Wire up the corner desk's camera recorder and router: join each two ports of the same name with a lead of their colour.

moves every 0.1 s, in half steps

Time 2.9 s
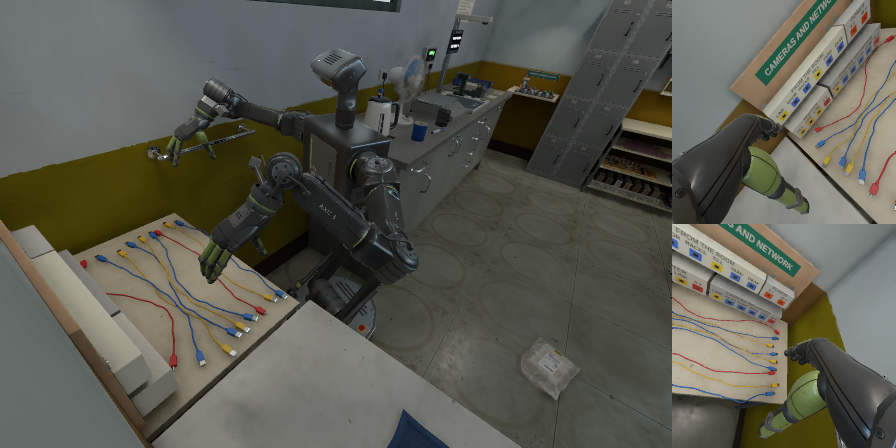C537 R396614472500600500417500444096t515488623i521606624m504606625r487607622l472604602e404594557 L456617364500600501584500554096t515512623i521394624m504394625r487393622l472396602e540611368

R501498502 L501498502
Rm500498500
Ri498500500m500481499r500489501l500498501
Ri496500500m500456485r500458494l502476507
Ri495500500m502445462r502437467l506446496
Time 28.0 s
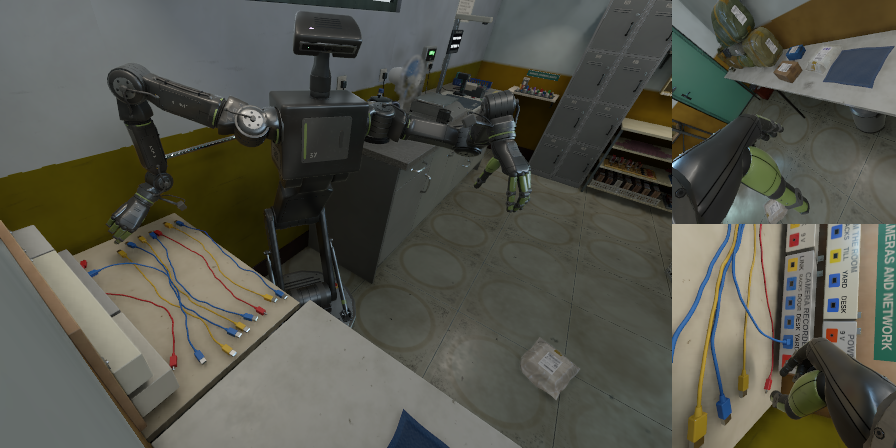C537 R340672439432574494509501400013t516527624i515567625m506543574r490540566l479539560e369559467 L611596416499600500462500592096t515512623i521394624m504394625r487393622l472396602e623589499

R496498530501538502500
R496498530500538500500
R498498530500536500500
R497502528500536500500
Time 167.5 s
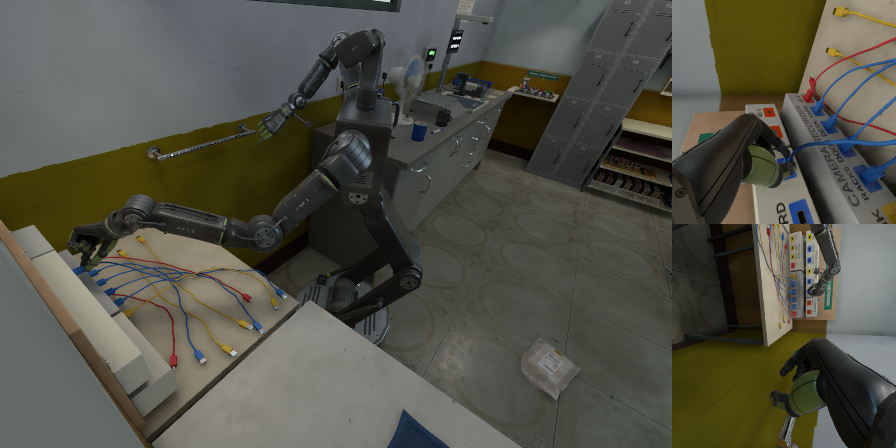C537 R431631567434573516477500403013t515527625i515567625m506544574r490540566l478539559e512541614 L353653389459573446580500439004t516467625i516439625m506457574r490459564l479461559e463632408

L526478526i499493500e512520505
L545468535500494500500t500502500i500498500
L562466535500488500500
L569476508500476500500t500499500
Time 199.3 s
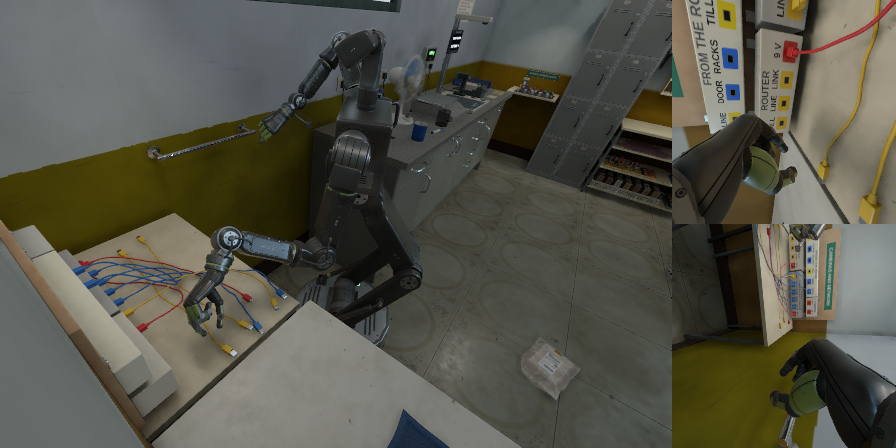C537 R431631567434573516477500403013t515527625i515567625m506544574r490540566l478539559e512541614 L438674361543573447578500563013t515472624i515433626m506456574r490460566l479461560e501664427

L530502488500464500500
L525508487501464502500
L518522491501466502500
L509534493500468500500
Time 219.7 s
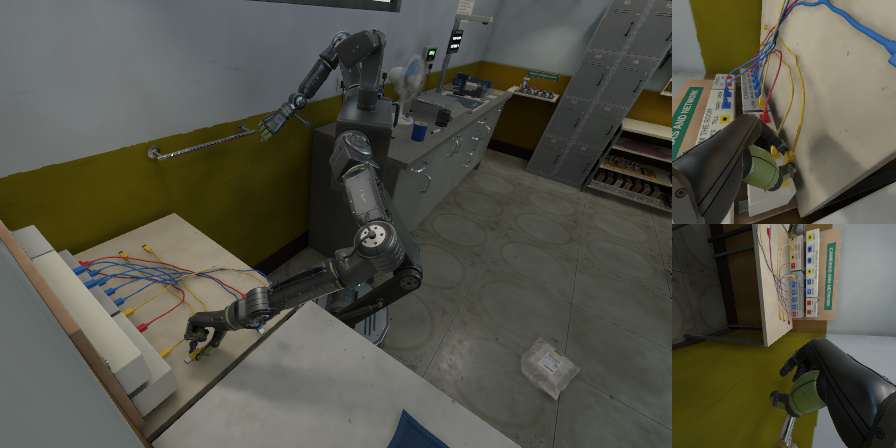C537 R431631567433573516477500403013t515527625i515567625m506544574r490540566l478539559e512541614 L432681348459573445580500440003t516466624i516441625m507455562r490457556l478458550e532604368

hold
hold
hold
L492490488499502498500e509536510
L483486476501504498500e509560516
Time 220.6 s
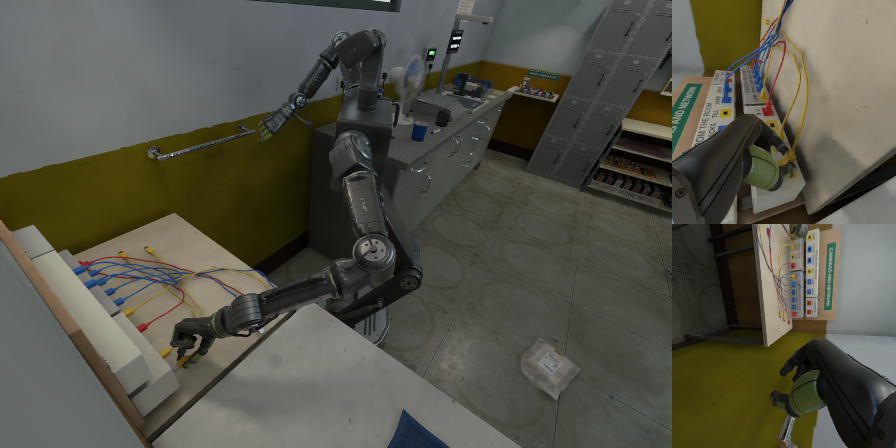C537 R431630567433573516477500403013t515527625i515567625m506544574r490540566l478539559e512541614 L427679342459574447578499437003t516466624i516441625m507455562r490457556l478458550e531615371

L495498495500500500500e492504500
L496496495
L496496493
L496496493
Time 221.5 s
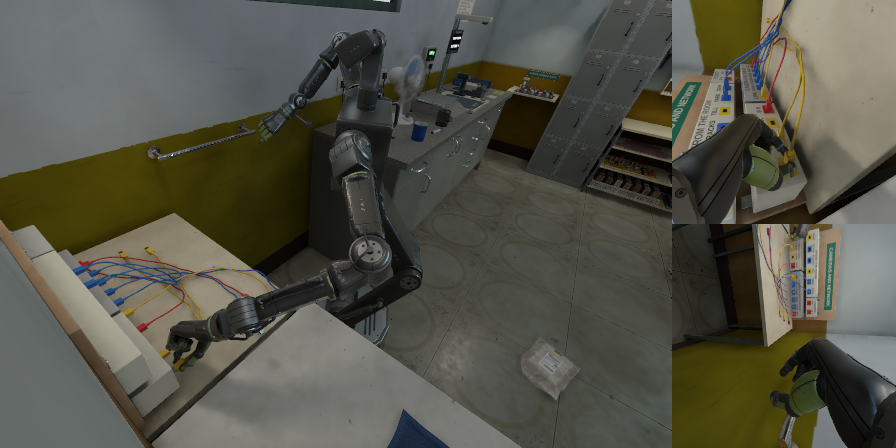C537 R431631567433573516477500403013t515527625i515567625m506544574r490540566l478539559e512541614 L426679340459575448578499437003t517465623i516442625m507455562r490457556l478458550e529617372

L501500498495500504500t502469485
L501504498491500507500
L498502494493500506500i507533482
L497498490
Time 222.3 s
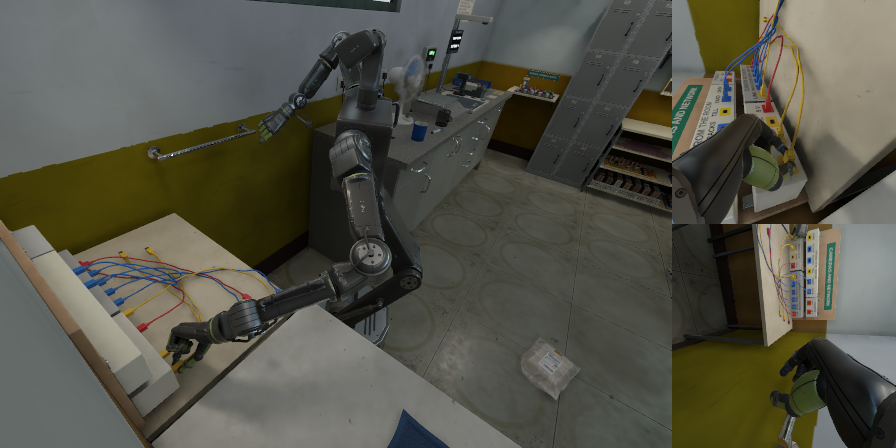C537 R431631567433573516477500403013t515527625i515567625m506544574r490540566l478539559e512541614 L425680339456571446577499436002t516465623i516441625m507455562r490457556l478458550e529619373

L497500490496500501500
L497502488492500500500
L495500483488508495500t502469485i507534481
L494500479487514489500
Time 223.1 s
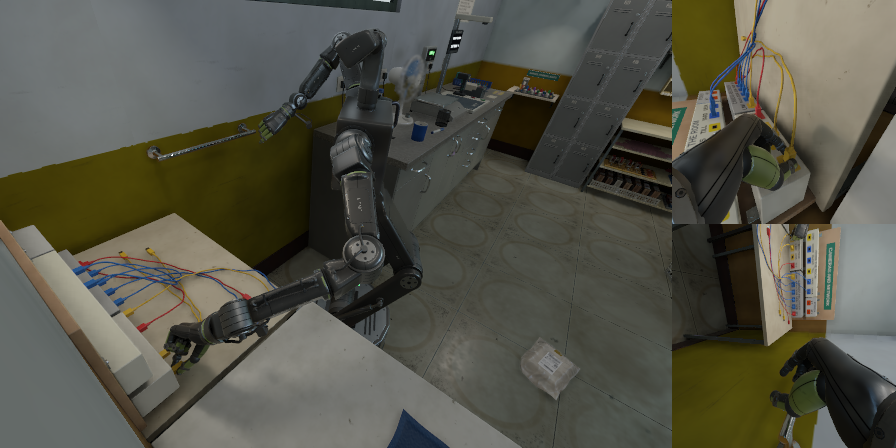C537 R432631568433573515477500403013t515527625i515567625m506544574r490540566l478539559e512541614 L425680338455570445564482425000t521462622i516439626m507455562r490457556l478458550e525618372

L491502474493504496500
L489504476496498501500
L496504487505486509500
L499504490509476516500
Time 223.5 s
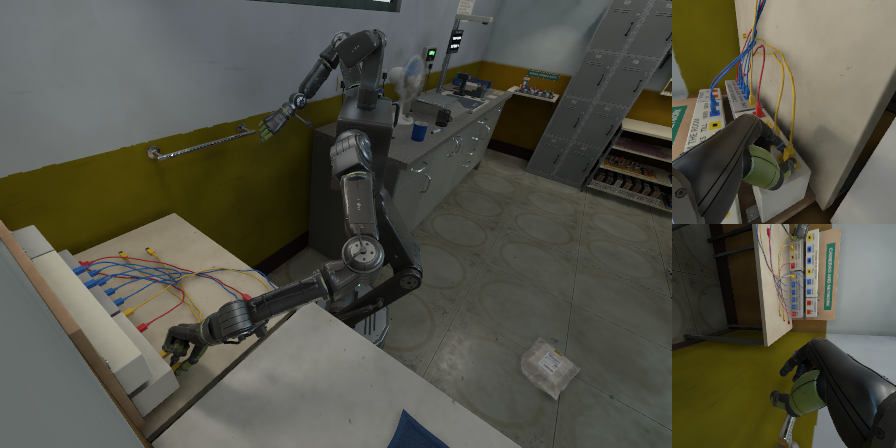C537 R432631568433573515477500403013t515527625i515567625m506544574r490540566l478539559e511541613 L424680337455570444567486428000t520462622i516439626m507455562r490457556l478458550e525618372

L502504491514474519500
L502502493514476519500e521514509
L502500493508482512500
Lt503471486i507536481
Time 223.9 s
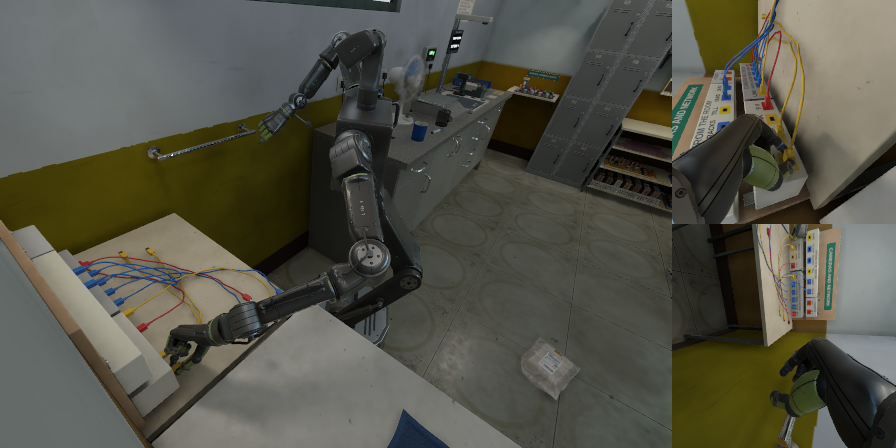C537 R431631567433573516477500403013t515527625i515567625m506544574r490540566l478539559e512541614 L425680338455569444577499437000t517462622i516439626m507455562r490457556l478458550e529620373

L500500492
Lt505470485
Lt504477490i505528488
L501498496t501492497i501510497
L499498498t500501500i500499500
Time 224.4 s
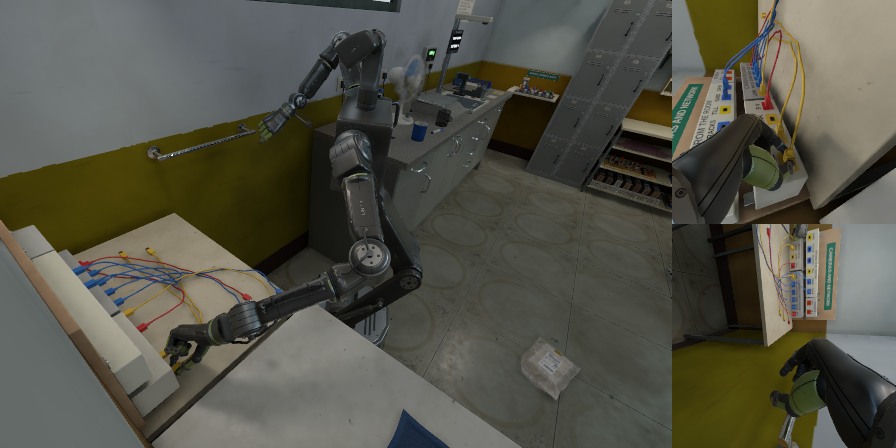C537 R431631567433573516477500403013t515527625i515567625m506544574r490540566l478539559e512541614 L425680338455569443578498437002t517463623i515439626m507455562r490457556l478458550e529620373

Lt500503500i500497500
L502496501t500504500i500495500
L512488513t499507501i500495500m500501505r500502503l501501503
L523480529m500501506r500501503l500501503
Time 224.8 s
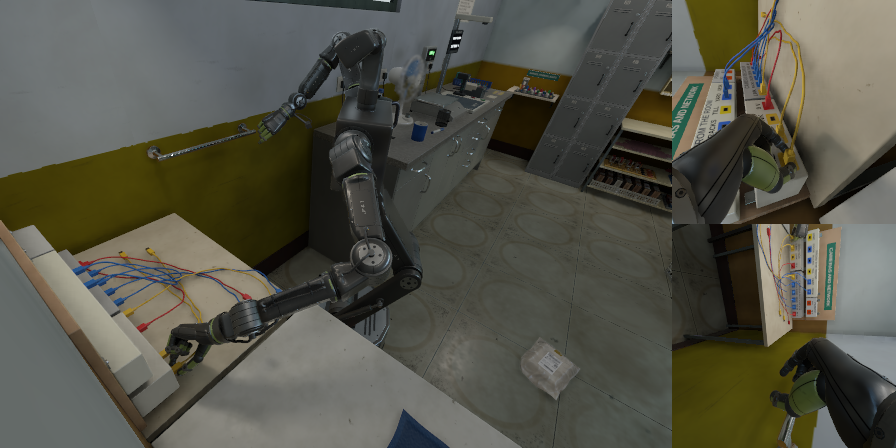C537 R431631567433573516477500403013t515527625i515567625m506544574r490540566l478539559e512541614 L426679338456569443578498437009t516468623i516434626m507455563r490457556l478459551e531618372

L531474545500496500500t499504501i500500499m500500506r500502506l501502506e543472498
L538468556502492499500i499501500m499500506r500501503l500501503e558504515
L537470552502486499500m499501505l501502503e561556541
L532480541500474500500m500501504r500500502l501501503e546592560
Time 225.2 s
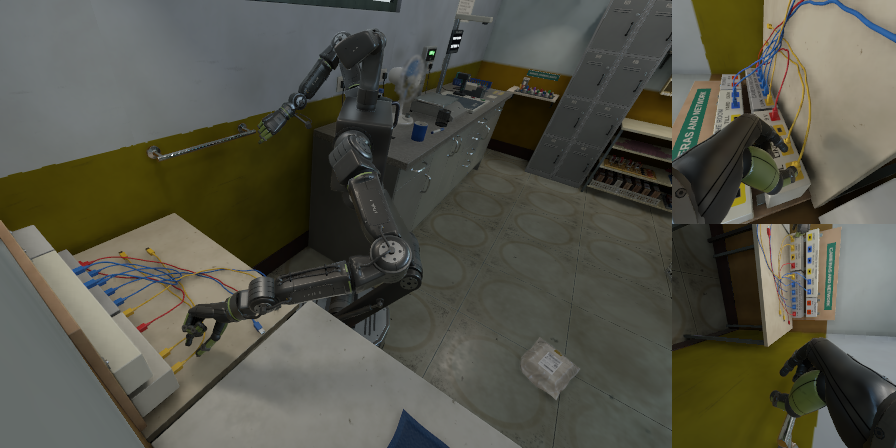C537 R431631567433573516477500403013t515527625i515567625m506544574r490540566l478539559e512541614 L433674349459570441581499442013t516472624i515433626m506456571r490459561l478461556e542620376

L524488535500466500500m500500502e527598567
L522492535500464500500m500500502r500500502e512594571
L523494537502462501500r500500502l500500501
L523494537502462501500r500500502
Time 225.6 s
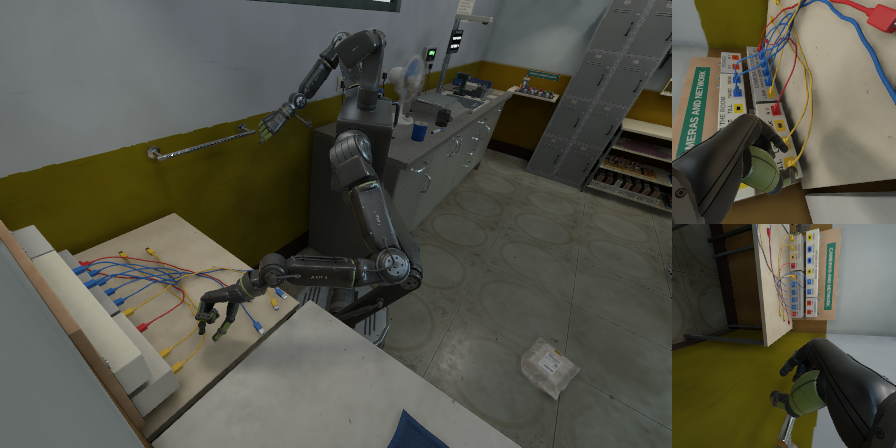C537 R431630567433573516477500403013t515527625i515567625m506544574r490540566l478539559e512541614 L439672357475571434594500465012t515472624i515433626m506457574r490459564l479461559e546641392

L522492535500462500500
L524492535500462500500r500501501
L524494535502462499500
L523494537502462499500
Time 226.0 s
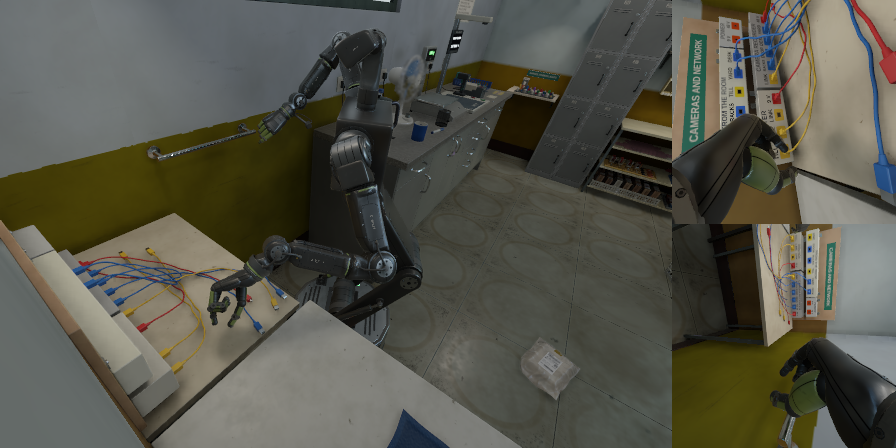C537 R431631567433573516477500403013t515527625i515567625m506544574r490540566l478539559e512541614 L445671365495572430600500493012t515472624i515433626m506457574r490460566l479462559e542654407

L522494535502464499500
L522496533502466499500
L519496530502468499500
L515496523502476499500
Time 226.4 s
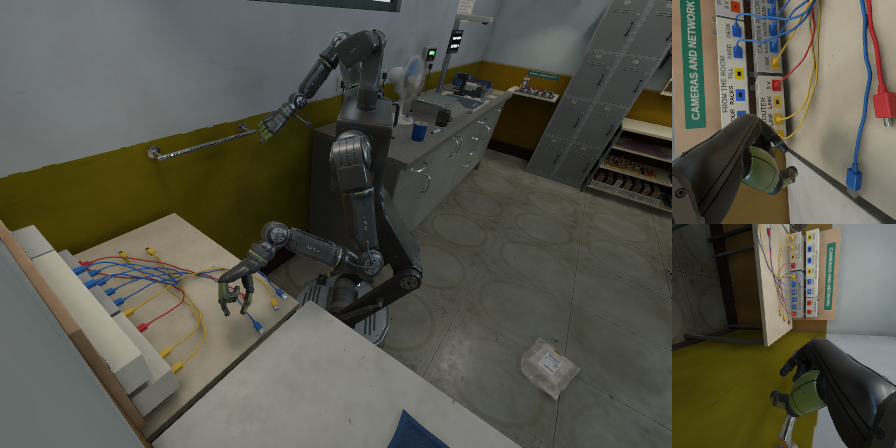C537 R431631567433573516477500403013t515527625i515567625m506544574r490540566l478539559e512541614 L450670373513573432598500519012t515472624i515433626m506457574r490460566l479462559e536662418

L510496514500484500500
hold
hold
hold
hold
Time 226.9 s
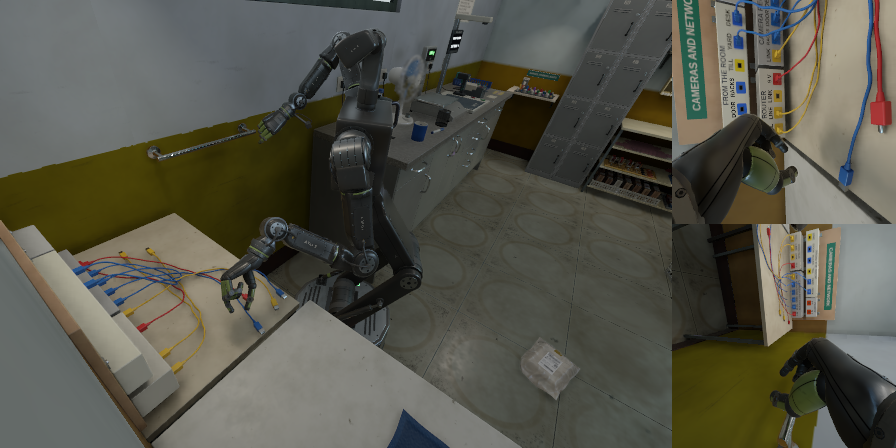C537 R431631567433573516477500403013t515527625i515567625m506544574r490540566l478539559e512541614 L451670375518573433597500526012t515472624i515433626m506457574r490460566l479462559e534663421

hold
L500500500
hold
L500500500
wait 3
L499500502 B500500501
L493500506500502500500 B499501503
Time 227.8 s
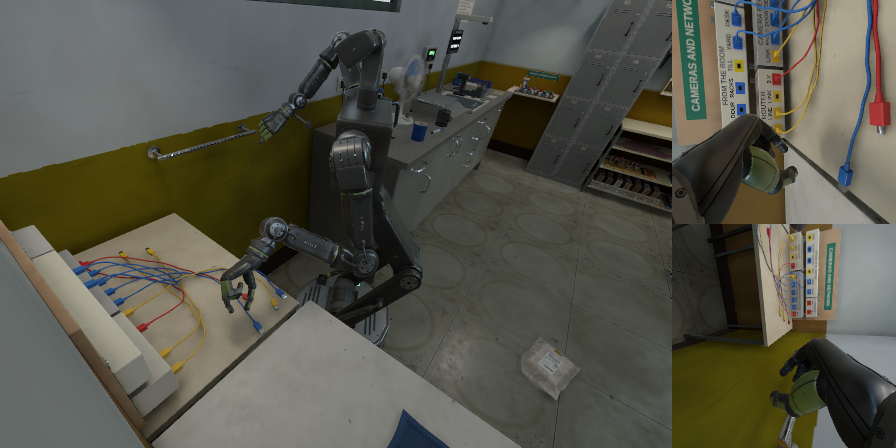C537 R431631567433573515477500403013t515527625i515567625m506544574r490540566l478539559e512541614 L451670375518573433597500526012t515472624i515433626m506457574r490460566l479462559e534663422

L488498510 B499501506
L483498513500504500500 B498502508
L478498517 B497502510
L474498520500504500500 B497503513
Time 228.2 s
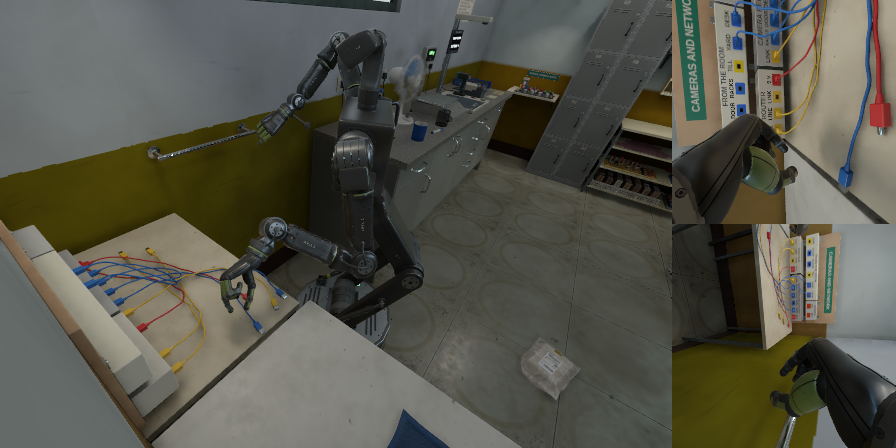C537 R430631563433573514480500402013t515527625i515567625m506544574r490540566l478539559e510541612 L451670375518572433596500526012t515472624i515433626m506457574r490460566l479462559e533664421

L472498525500506500500 B497503515
L468500528500508500500 B496504517
L463500531502508499500 B496504518
L462500534502508499500 B495504520
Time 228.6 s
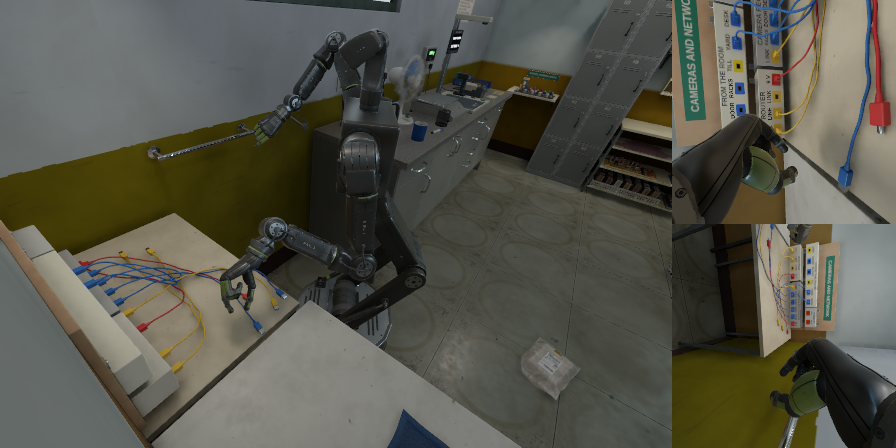C537 R428631556432573510485500401013t515527625i515567625m506544574r490540566l478539559e505541609 L451670375518573434597500526012t515472624i515433626m506457574r490460566l479462559e532665420

L460498534501508502500 B495504521
L458498537501508502500 B495505522
L456498537500510500500 B495505522
L454500538500510500500 B494505523
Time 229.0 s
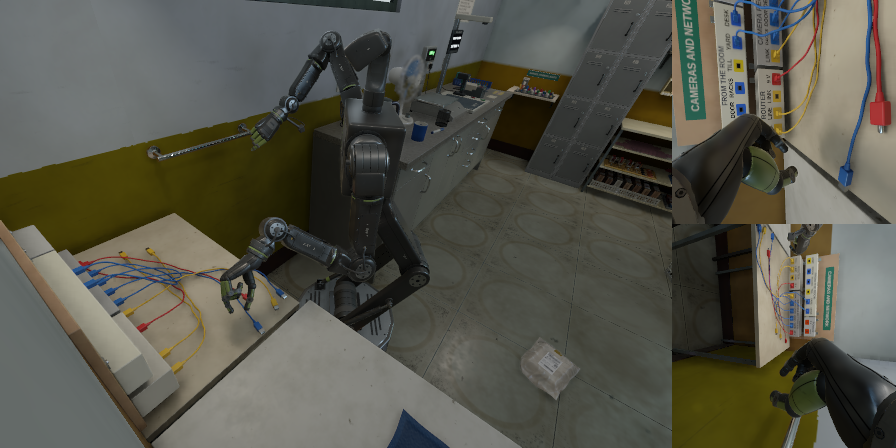C537 R427631546432573505492500400013t515527625i515567625m506544574r490540566l478539559e500541604 L451670375518573434597500526012t515472624i515433626m506457574r490460566l479462559e532666419

L455500540500508500500 B494505523
L455498540500508500500 B495505523
L456498537501510502500 B495504522
L458498535501510502500 B495504521
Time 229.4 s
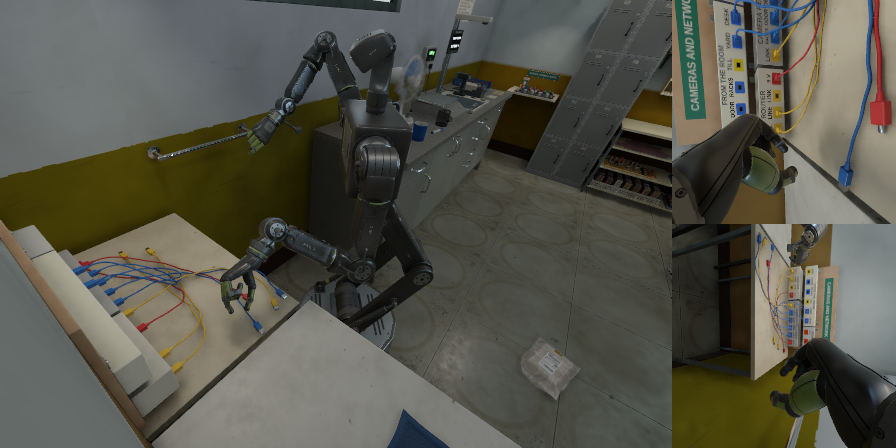C537 R426631536432573501499500400013t515527625i515567625m506544574r490540566l478539559e495541599 L451670375518573434597500526012t515472624i515433626m506457574r490460566l479462559e532666419

L462498536500508500500 B495504520
L464498533500508500500 B496504519
L466500528500508500500 B496504518
L470498525500506500500 B496504516
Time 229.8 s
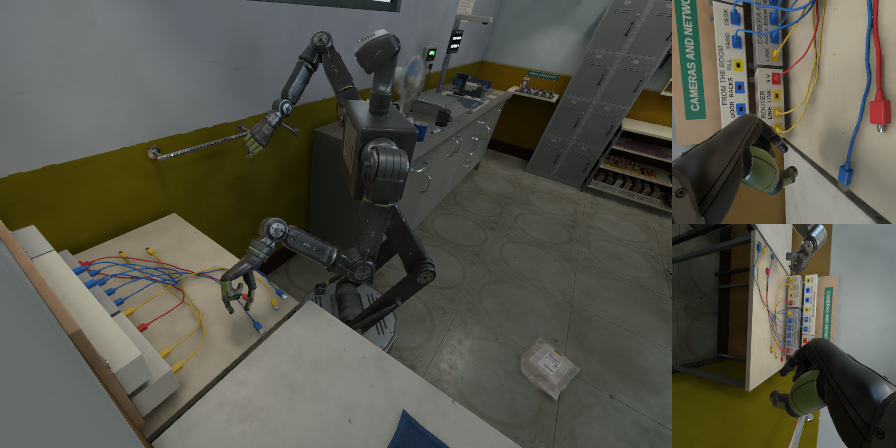C537 R425631528432573497505500400013t515527625i515567625m506544574r490540566l478539559e490541595 L451670375518572433597500526012t515472624i515433626m506457574r490460566l479462559e532666419

L473498522500506500500 B497503514
L478498519 B497502512
L484498517501504502500 B498502510
L489498511 B498502507
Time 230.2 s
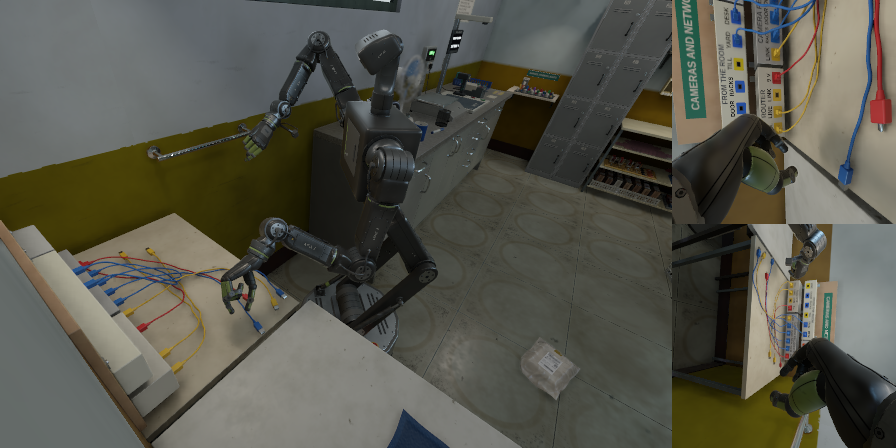C537 R425631523432573494508500400013t515527625i515567625m506544574r490540566l478539559e488541592 L451670375518572433597501526012t515472624i515433626m506457574r490460566l479462559e533666419

L491498507500502500500 B499501505
hold
hold
hold
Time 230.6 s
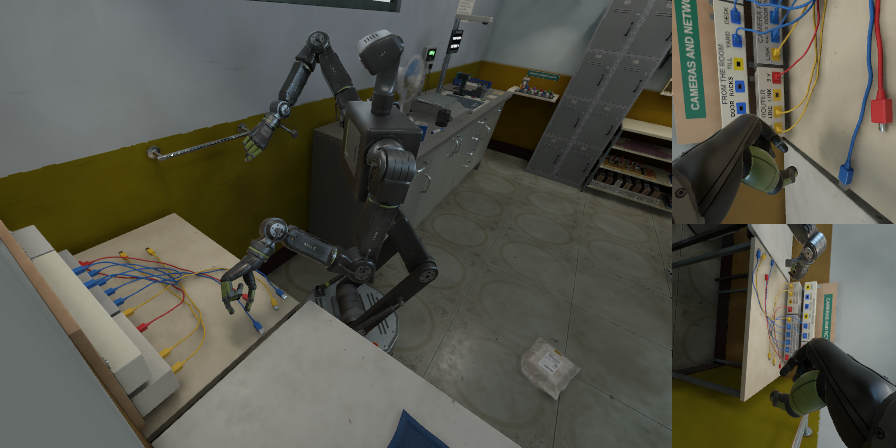C537 R425631522432573494509500400013t515527625i515567625m506544574r490540566l478539559e487541591 L451670375518572433597500526012t515472624i515433626m506457574r490460566l479462559e533666419

hold
hold
L512500513500496500500e509500493
L523502529500492500500e517500487
L536506546500488500500e526500480
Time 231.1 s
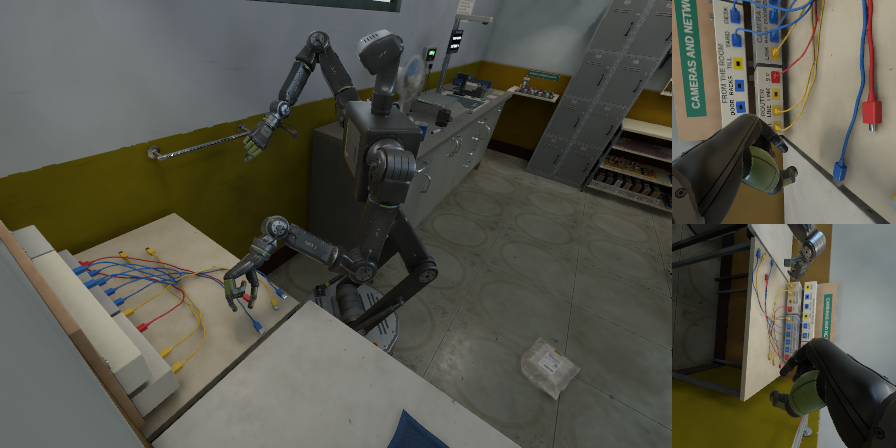C537 R425631522432573494509500400013t515527625i515567625m506544574r490540566l478539559e487541591 L453670378520572434596500529012t515472624i515433626m506457574r490460566l479462559e535666418

L546508560502484501500e528500482
L554510568502482501500e524502489
L555514570502482499500e520504505
L548528561502482499500e522506525
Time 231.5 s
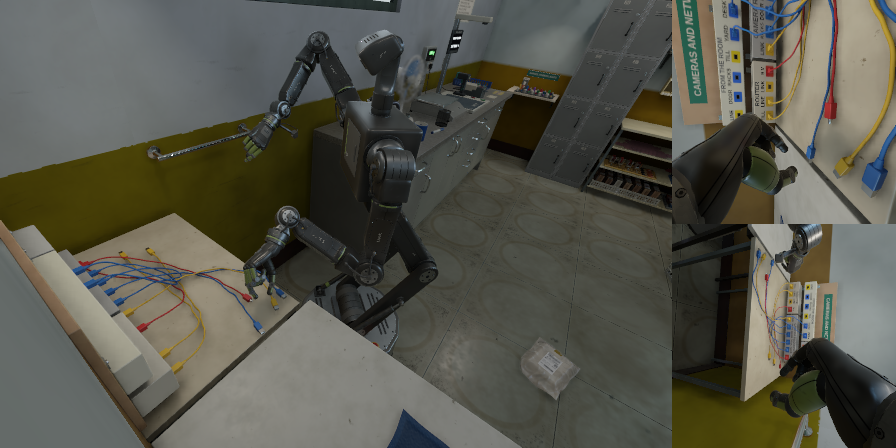C537 R425631522432573494509500400013t515527625i515567625m506544574r490540566l478539559e487541591 L464673393527573437591500540012t515472624i515433626m506457574r490460566l479462559e540666416

L536538548502484499500
L520542528499490498500
L507536509500494500500
L502520499
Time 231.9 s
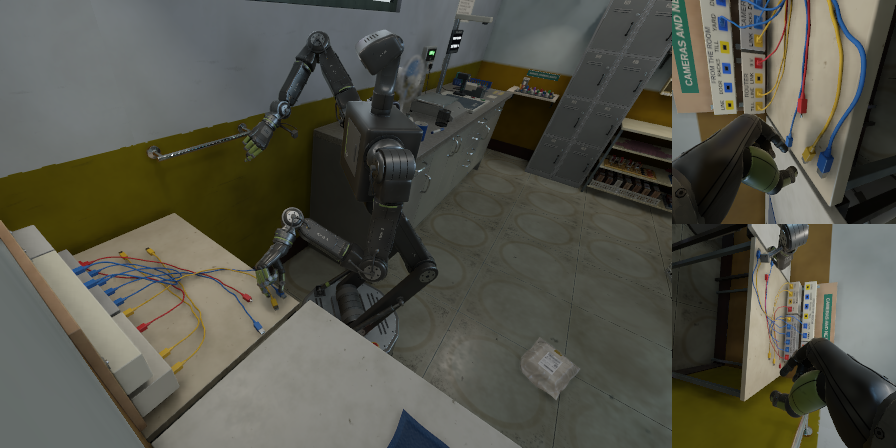C537 R425631522432573494509500400013t515527625i515567625m506544574r490540566l478539559e487541591 L469681400533573440588500548012t515472624i515433626m506457574r490460566l479462559e545667421

L501506498
hold
hold
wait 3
L501496498
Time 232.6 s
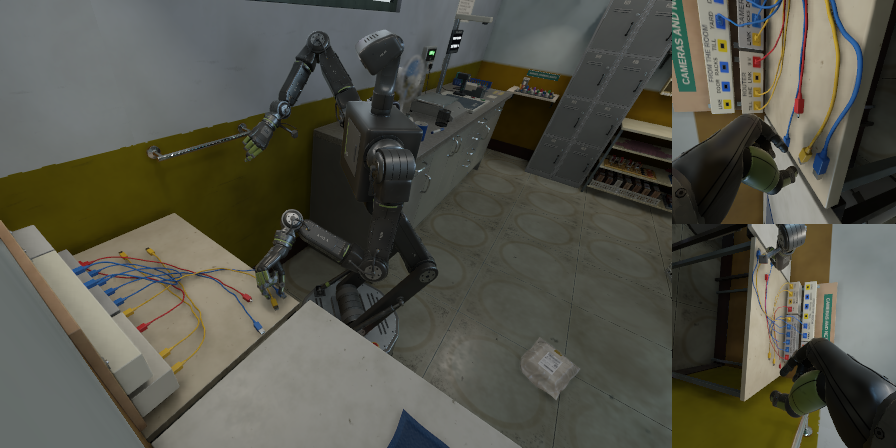C537 R425631522432573494509500400013t515527625i515567625m506544574r490540566l478539559e487541591 L469682400533573440588500548012t515472624i515433626m506457574r490460566l479462559e545667421

hold
hold
hold
L501516496500504500500
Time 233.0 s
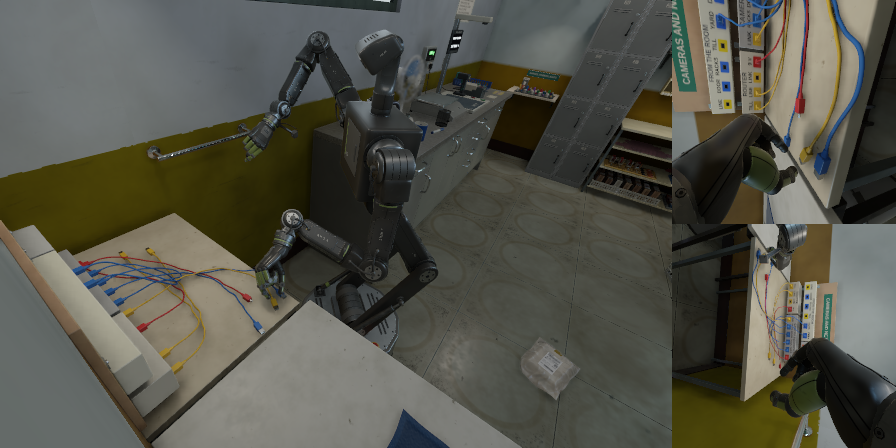C537 R425631522432573494509500400013t515527625i515567625m506544574r490540566l478539559e487541591 L469682400532573440588500548012t515472624i515433626m506457574r490460566l479462559e545667421

L498530494500508500500
L498532494500506500500
L501526496500504500500
L501520498e505498488
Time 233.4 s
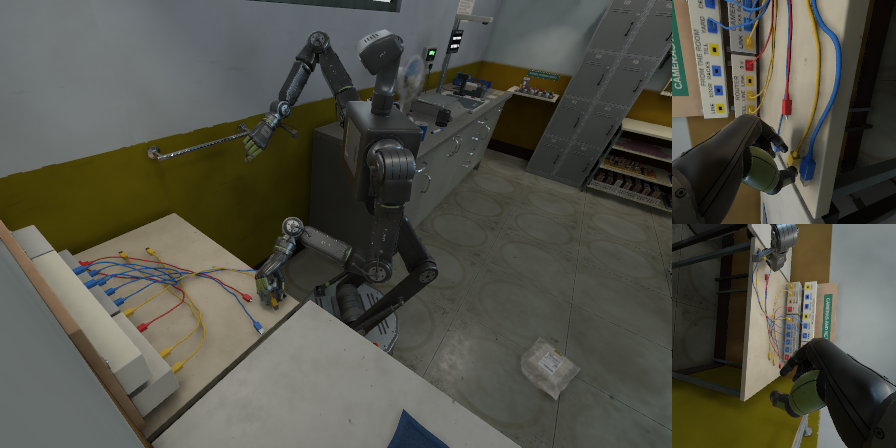C537 R425631522432573494509500400013t515527625i515567625m506544574r490540566l478539559e487541591 L469689399530573439590500544012t515472624i515433626m506457574r490460566l479462559e548667420

L502516499e500498484
L500510500e499498488
hold
Lt501501501
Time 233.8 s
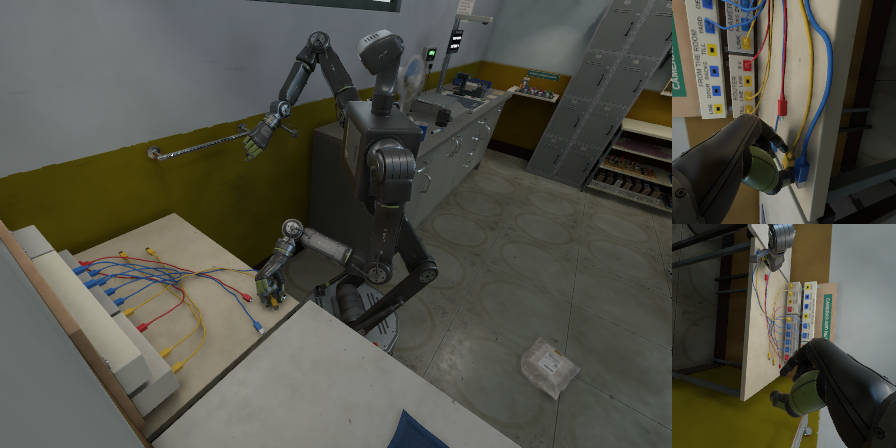C537 R426631522432573494509500400013t515527625i515567625m506544574r490540566l478539559e487541591 L469691399530573439590500544012t514472624i515433626m506457574r490460566l479462559e548667418

hold
L502502499t501496501i501507500
L504500499502498499500t501495500
L504498499t501494500i501508500
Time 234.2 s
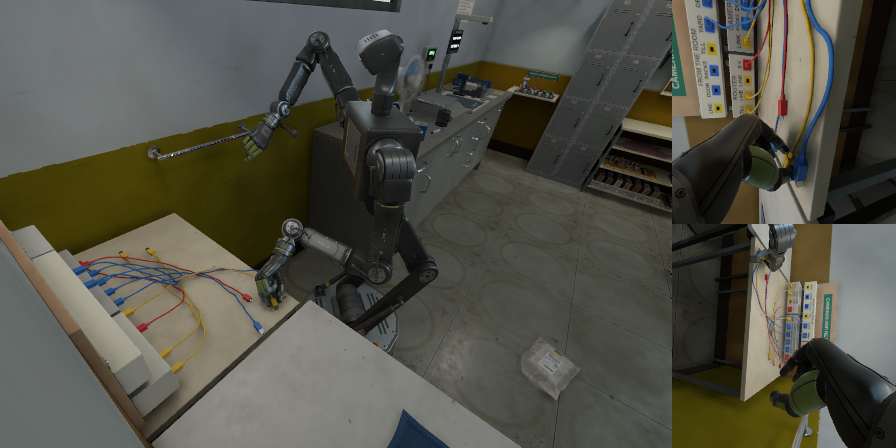C537 R425631522432573494509500400013t515527625i515567625m506544574r490540566l478539559e487541591 L469690399531573439589500545007t514469625i515437626m506457574r490460566l479462559e548667418

L502498499t501494499i501509499
L502498499t501495500i501509499
Lt501494498i502510497
L502496499t502481493i504520492m500500497r500499498l500499498
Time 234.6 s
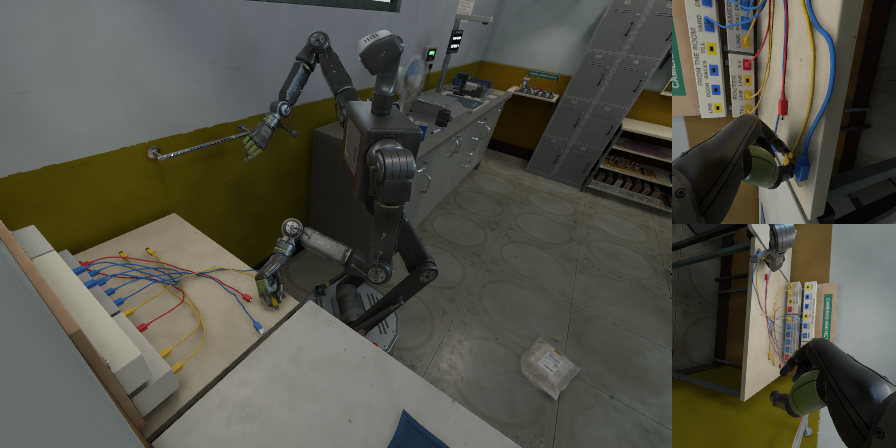C537 R425631522432573494509500400013t515527625i515567625m506544574r490540566l478539559e487541591 L469690399531573439589500545004t515468625i516442626m506457574r490460566l479462559e548667418

L502480499500502500500t503478492i504521491r500500497l501500497
L502462499500506500500t502482494i502516494m500500497r500500497l501499497
L504452499500516500500t502483494m500500497r500500497l501499497
L504450499500528500500m500500497r500500497
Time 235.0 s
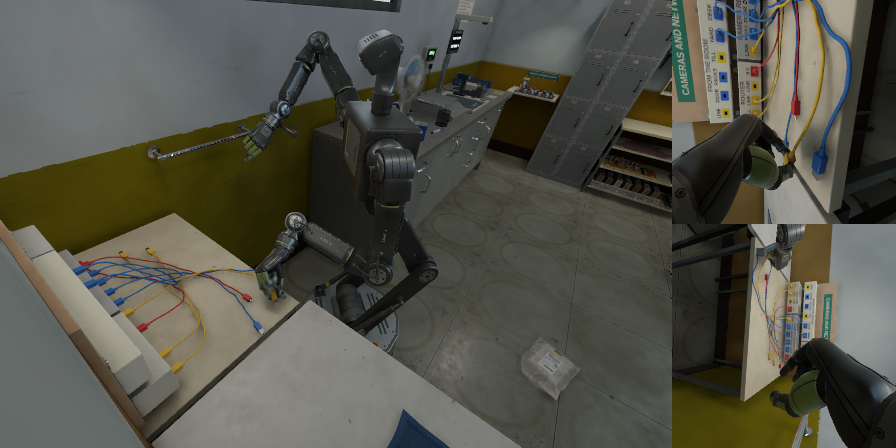C537 R425631522432573494509500400013t515527625i515567625m506544574r490540566l478539559e487541591 L469682399525573437593500537002t514466624i516442626m506457570r490460562l479460555e548667416

L499452496500534500500t503483494m500500497r500500497l500500498
L489456491500536500500m500500497r500500497l500500498
L470468481500536500500
L451480472500536500500m500500497r500499498l500499498
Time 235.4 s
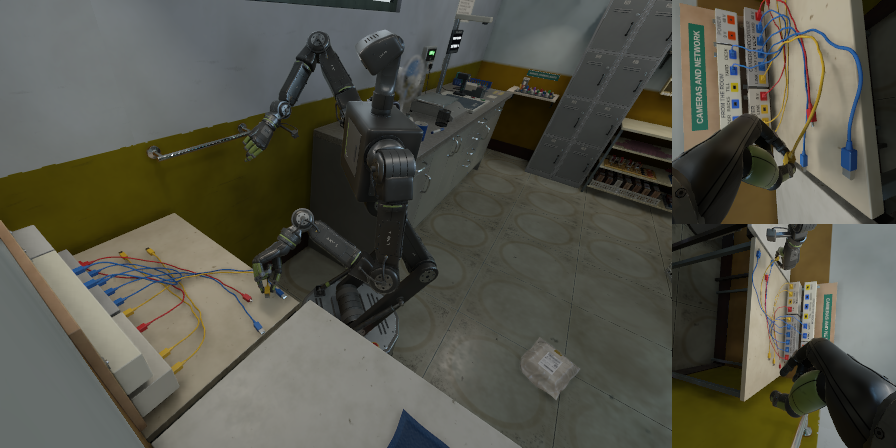C537 R426631522432573494509500400013t515527625i515567625m506544574r490540566l478539559e487541591 L463674396507573432599500510002t515466624i516442626m506457567r490460558l479460553e550664407

L433490461500536500500t503482494i503518493m500500497r500499498
L421498454500536500500t504478492i504521491e471470433
L416502451500536500500t504475490i504525489m500499498r499499499l500499499
L413502450501536502500t504472488i501528486
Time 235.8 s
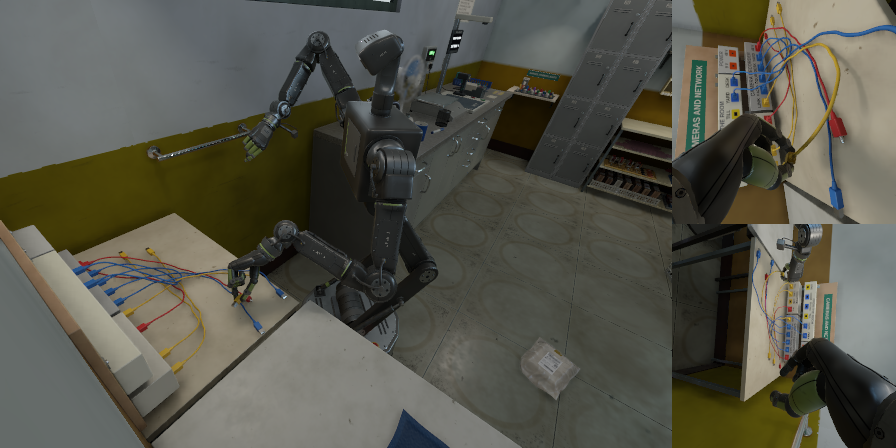C537 R425631522432573494509500400013t515527625i515567625m506544574r490540566l478539559e487541591 L445674386489573433599499483000t511464623i522443626m506456564r490458557l478459551e544658393

L413504450501538502500t508471487i498531483m500499499r500499499
L413504450500538500500t511468484i503534480r500498499
L414504451500536500500t512467484i506533482
L416506451502536501500
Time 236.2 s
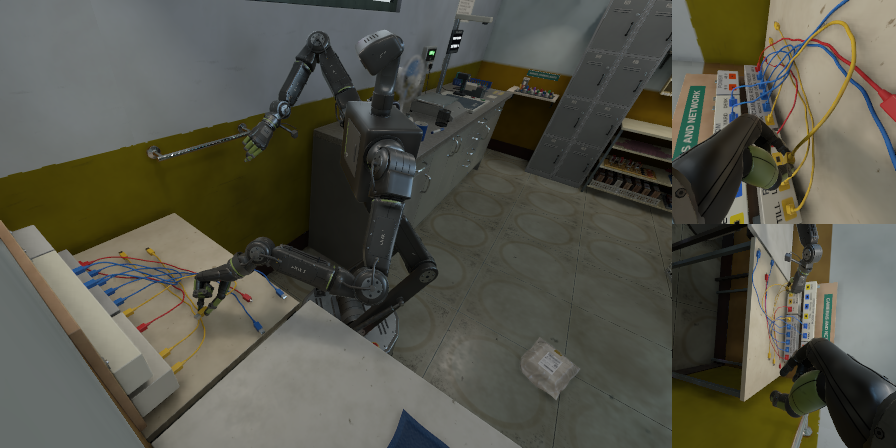C537 R425631522432573494509500400013t515527625i515567625m506544574r490540566l478539559e487541591 L425676375471573438590499457002t514466624i516443626m506455563r490457556l478458551e534649382

L423512447502534501500
L437516445501528502500
L456518454501520502500
L474516466500514500500
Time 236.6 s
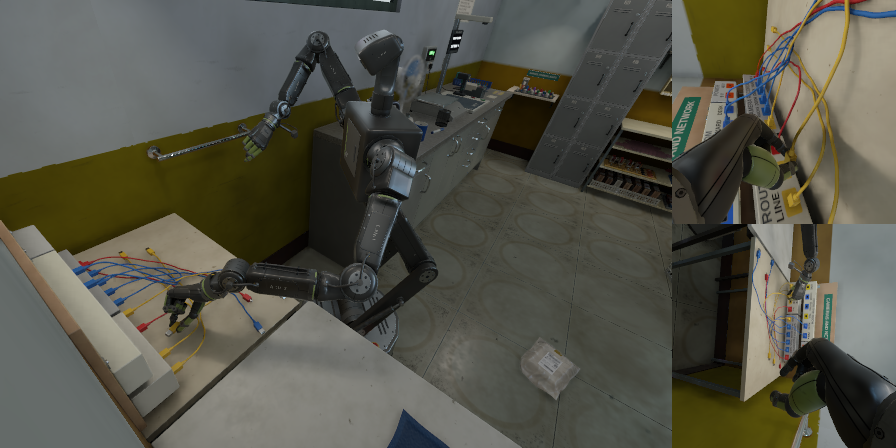C537 R425631522432573494509500400013t515527625i515567625m506544574r490540566l478539559e487541591 L412679365460573445581500441002t519466624i516443626m506455563r490457556l478458551e525640376

L489510482t501469486i506529485
Lt499477490i504522490m500499499r500500499
L502498501501500502500t498484494i503515494l500499499
hold
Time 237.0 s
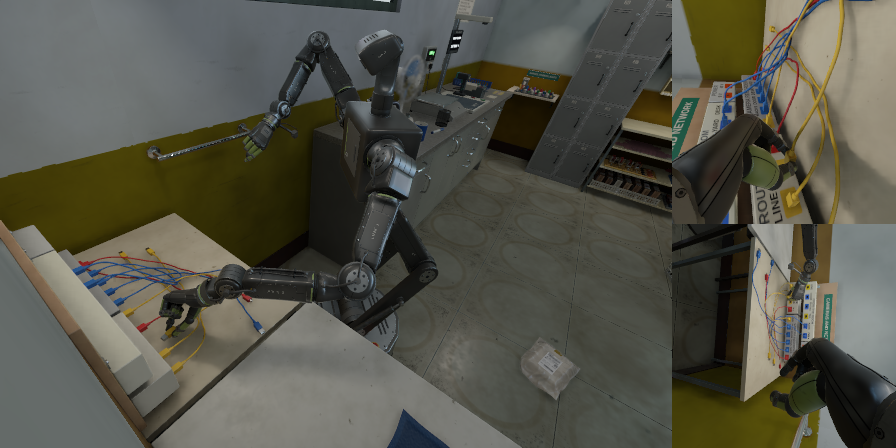C537 R425631522432573494509500400013t515527625i515567625m506544574r490540566l478539559e488541591 L411680363459573446579500439003t517466624i517441626m506454562r490457555l478458550e524638375

Li502517494
Lt501485495l500500501
hold
L501498504
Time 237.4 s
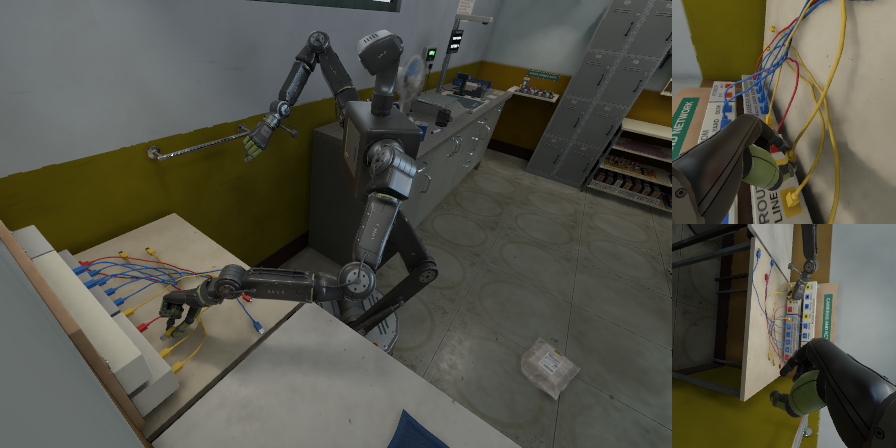C537 R425631522432573494509500400013t515527625i515567625m506544574r490540566l478539559e488541591 L411680363459573446580500439003t516466624i518441626m506454562r490457555l478458551e524638375

hold
hold
hold
L489498497497500503500
L477496492493502506500
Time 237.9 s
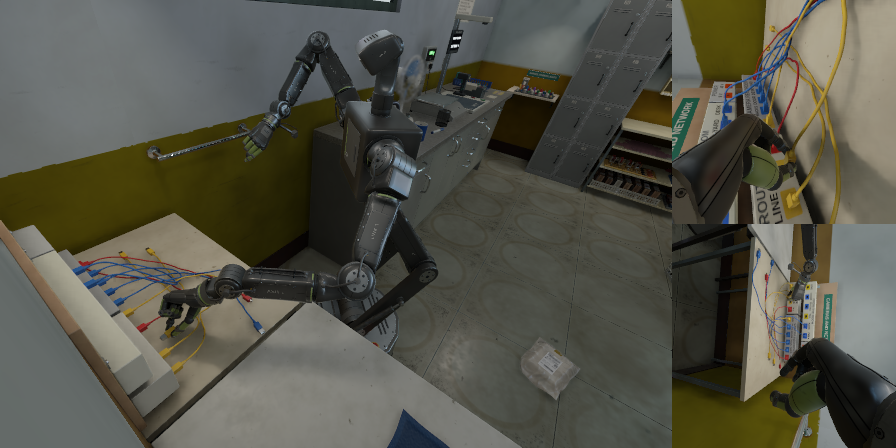C537 R425631522432573494509500400013t515527625i515567625m506544574r490540566l478539559e487541591 L410680363458572445580500439003t516466624i518441626m506454562r490457555l478458551e523639376

L473496487493502506500
L481496483
L488496487498500501500
L494496493
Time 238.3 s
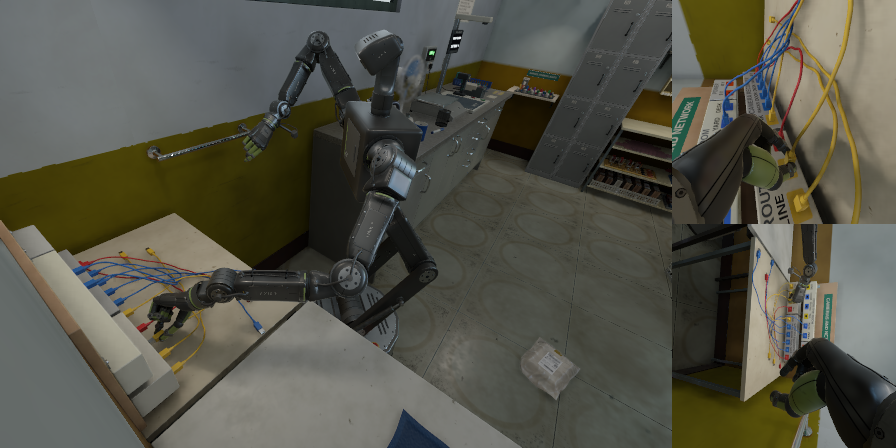C537 R425631522432573494509500400013t515527625i515567625m506544574r490540566l478539559e488541591 L405680360456569443579500439003t516466624i518441626m506454562r490457555l478458551e519637376

L496498495
L496498495
L496498493
L496496495
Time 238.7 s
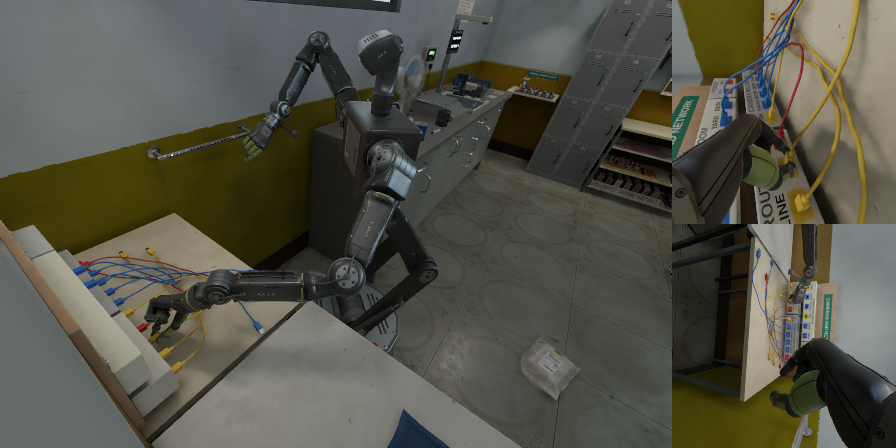C537 R425631522432573494509500400013t515527625i515567625m506544574r490540566l478539559e488541591 L404680359456569443579500439003t516466624i518441626m506454562r490457555l478458551e517637377

L499496496
Lt502481493i501521491m500500501r500500501
Lt503477492i502524489
Lt503474489i505527487
